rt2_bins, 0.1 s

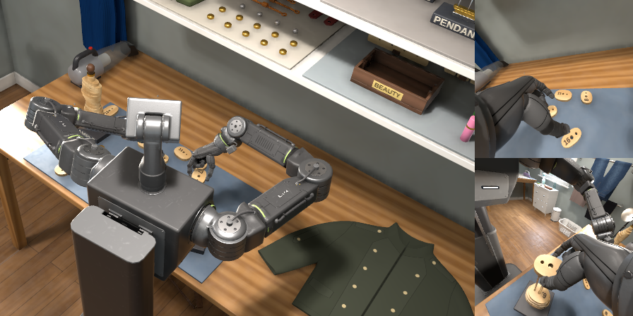R 349 30 315, -41 -12 -91, -27 96 0, 26, tips 13 14 104, 13 65 106, 6 38 52, -8 36 47, -18 35 43. L 523 273 167, 18 -40 -90, -92 -39 -1, 38, tips 12 -5 104, 12 -74 105, 5 -36 62, -8 -34 56, -18 -32 50. Base. Camera -734 -536 1596, 66 28 -70, 48 -87 11

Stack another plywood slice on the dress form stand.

0 128 128 126 128 128 128 222 128 128 128 128 128 128 128 128 128 128 128 128 128 128 128 128 128 128 128 128 128 136 128 128 128 128 128 128 128 128 128 128 128 128 128 128 128 128 128 128
